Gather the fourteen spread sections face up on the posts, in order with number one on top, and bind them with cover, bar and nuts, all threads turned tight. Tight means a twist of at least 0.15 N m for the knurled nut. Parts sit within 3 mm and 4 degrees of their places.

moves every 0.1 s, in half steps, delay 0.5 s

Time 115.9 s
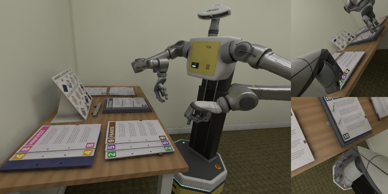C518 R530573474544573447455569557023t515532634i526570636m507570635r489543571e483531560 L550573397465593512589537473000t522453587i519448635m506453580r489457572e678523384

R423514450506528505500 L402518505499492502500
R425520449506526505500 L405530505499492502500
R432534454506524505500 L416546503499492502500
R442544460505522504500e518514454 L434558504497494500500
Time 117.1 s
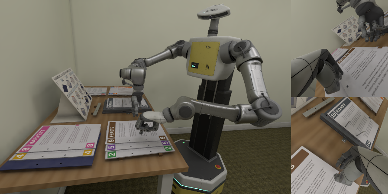C518 R488589445512583446486556582023t515532634i526570636m507570635r489543571e487528536 L498591398464593507592537485000t522453587i519448635m506453580r489457572e627554393

hold
hold
hold
L503496502
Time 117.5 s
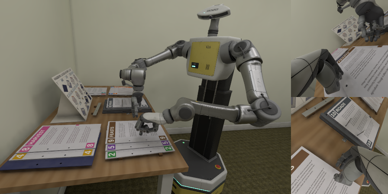C518 R487589445512583445486556582023t515532634i526570636m507570635r489543571e487529536 L498591398463593506591538485000t522453587i519448635m506453580r489457572e627555394

hold
L502498501
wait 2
R503514500 L502510501
R504530498 L502522501
R504536498 L500528503
R504532495 L500524503
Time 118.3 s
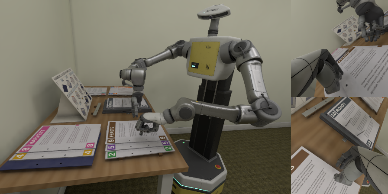C518 R487589445512583445486556582023t515532634i526570636m507570635r489543571e487529536 L498591398463593506591538485000t522453587i519448635m506453580r489457572e627555394

R505520491 L503512502
R504506485499500502500 L503508502
R503498487494500501500
R502494491491500498500
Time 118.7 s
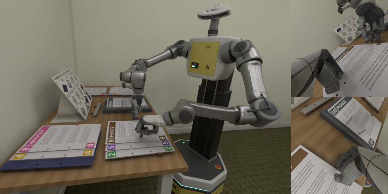C518 R488594445512583445486556582023t515532634i526570636m507570635r489543571e488530535 L498594397463593506591538485000t522453587i519448635m506453580r489457572e627556395

R501490498485500496500
R500486500481500498500
R499484502480500497500
R502488501480500497500m500498499
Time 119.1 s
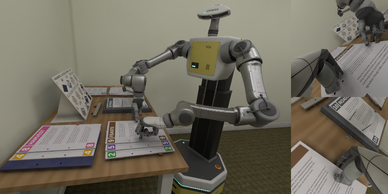C518 R489598442511582445486557581023t515532634i526570636m507570635r489543571e490532533 L498596398462592506591538485000t522453587i518448635m506453580r489457572e627556396

R500488500478500496500i499497499
R500490500478500496500m500497499
R501492496482500496500i499496498 Li500501500
R503494492484500498500i500497499m500498499
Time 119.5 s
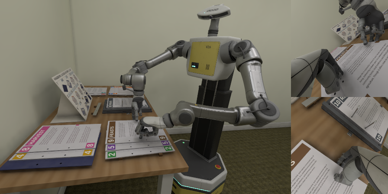C518 R489596441512577437487564576024t515532634i526572636m507572636r489543571e489533537 L498596398462592506591538485000t522453587i519448635m506453580r489457572e627556395

R503492490486500499500t500503501i500499500m500499500
R502490494487500497500i500501501 L503508502
R501486496487500497500t501504500m500499500 L503490502
R501484498487500497500t501506499 L504466501
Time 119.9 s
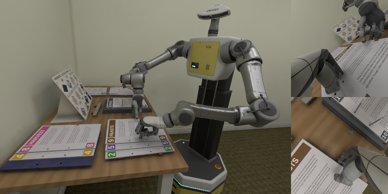C518 R489593440514564425489576564024t515532634i525571636m507571636r489543571e488537545 L498595398462592506591538485000t522453587i518448635m506453580r489457572e627556395

R500484503487500497500i500499499 L515438497
R502484504486500499500t501504500 L533424493500502500500
R503484502486500499500 L558432484500504500500
R503486502488500499500t500502500e509516515 L577444476500504500500
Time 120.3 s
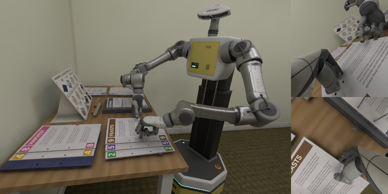C518 R489591438515556419491583555023t516534635i526573636m507572636r489543571e489539549 L498595398462592506591538485000t522453587i518447635m506453580r489457572e627556395

R502486501488500499500t500503500i500501500 L588458475500506500500
R502488501487500497500t500503500 L592470473501506498500
R500488500487500497500t500503500 L595478473501506498500
R500486500487500497500t500503500 L595482473500506500500e585438482
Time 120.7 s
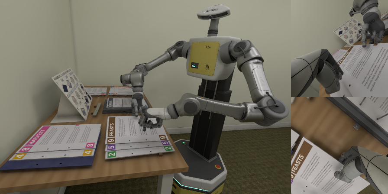C518 R489588438516547413492588547016t517540634i525572635m507572636r489543571e489541553 L503583396463593506591538484000t522453587i519449634m506453580r489457572e631552391

R502486501487500497500t500503500 L598488472500506500500e585434488
R502488501487500497500t500503499i500498500m500496499 L598492472501506498500e579426490
R503488500486500499500t501515493i499491498m499489496r500500498 L598496472501506498500
R502488501486502499500t503528485i498485495m499483492r500500497 L598498472501506498500
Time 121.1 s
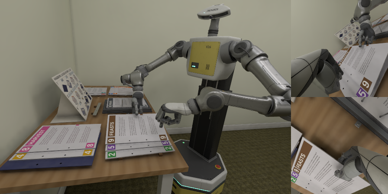C518 R489585437517540410493592540014t517542634i526573635m507572636r489543571e491544557 L520575391463593507591538481000t522453587i519449634m506453580r489457572e648541384

R502484501487500497500t504532480i498482494m499481491r500500497 L598500472501506498500
R500478503487500497500t503529482i498485494r500500497 L597500474501506498500
R499466512490500497500t503529482i498484494r500500497 L595504475501506498500
R494452523491500498500t503529482r500500497 L591504477501506498500
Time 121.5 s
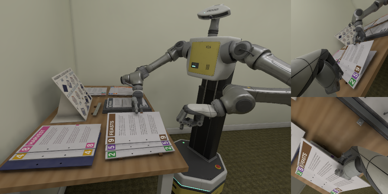C518 R489582437518531407495595531010t518546634i526573635m507572636r489543571e492546560 L540573384463593508590538478000t522453587i519449634m506453580r489457572e668527382

R486444547493500499500t503529482r500501497 L576504481
R480446571493498499500t503530481r500501497 L557504486500504500500
R476458590490498500500t503530481r500501497 L531500493
R473472600488498499500t503530481
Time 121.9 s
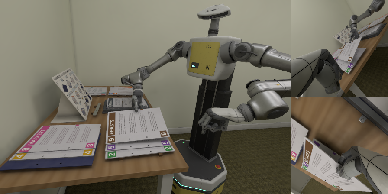C518 R490578436518521404496598521000t519553631i525568634m507566634r489544567e493548563 L564573377464593510589538474000t522453587i519449634m506453580r489457572e684512384

R470482603488498499500t503529481r500501498
R470488606487498500500t503530481
R473492606486498499500t503529482r500502499
R473494606486500499500t503529482
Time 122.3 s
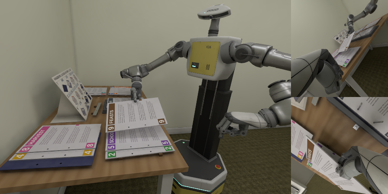C518 R486567448518517403497599516000t519552631i525568634m507566634r489545563e491545574 L578574373464592511588538471000t522453587i519449634m506453580r489457572e694511390

R474498604487500500500t503529482e553506585
R476502606487498500500t503529481
R476504606488498499500t503529482
R476504606487500497500t503529482
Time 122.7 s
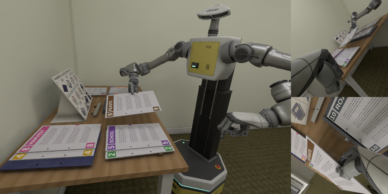C518 R480563470519509402497600509000t519552631i525568634m507566634r489546560e496542596 L579574373464593512588538471000t522453587i519449634m506453580r489457572e695511390

R476506606486500499500t503529482
R477508604487500500500t503529482
R477510604490500500500t503529482
R479514605490500500500t503529482
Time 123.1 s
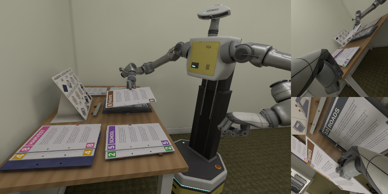C518 R474563493520501402497600501000t519552631i525568634m507566634r489547560e507542616 L579574373464593512588538471000t522453587i519449634m506453580r489457572e695511390

R480518604490500500500t503529482
R478520602492500501500t503529482
R478526600t503529482
R481534592t503529482
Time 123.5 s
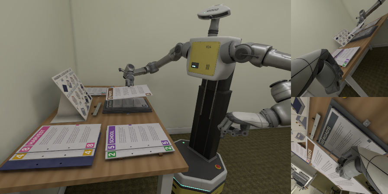C518 R469564516520494402498600493000t519552631i525568634m507566634r489547560e519541629 L579574373464593512588538471000t522453587i519449634m506453580r489457572e694511390

R487540569t503529482
R494540541t503529482
R496524518499500502500t503529482 L503500500
R502508504t503529482
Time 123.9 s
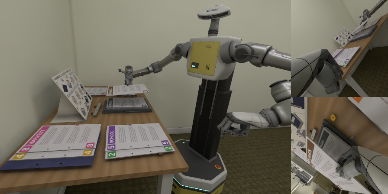C518 R464568539520489403497599488000t519552631i525568634m507566634r489547560e529541637 L579574373464593512588538471000t522453587i519449634m506453580r489457572e694511390

R503500500t503529482
Rt503529482
Rt503529482 L502498501
Rt503529482
